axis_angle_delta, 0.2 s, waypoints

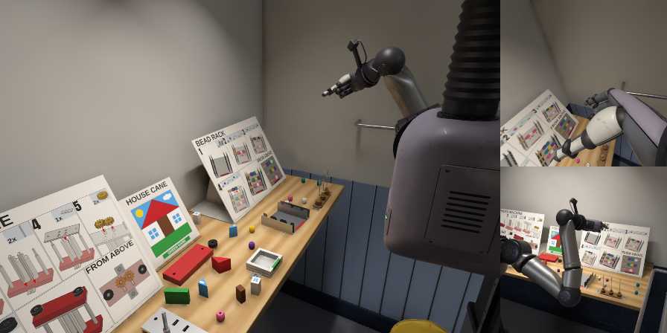R 315 -437 401, 85 5 -53, 0 -100 -10, 58, tips 13 -9 104, 13 86 105, 5 37 62, -8 34 55. Base. Camera 148 480 522, 40 -84 -36, -91 -42 -2

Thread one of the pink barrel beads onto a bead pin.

position: 1.4 -0.3 -4.3; rotation: 0.05 0.91 -0.42 5.9; gripper: 3.9; thumb: 0.0 1.4 0.1; index: 0.0 -1.2 0.0; middle: 0.0 0.0 0.0; ring: 0.0 0.0 0.0
base: 0.0 0.0 0.0
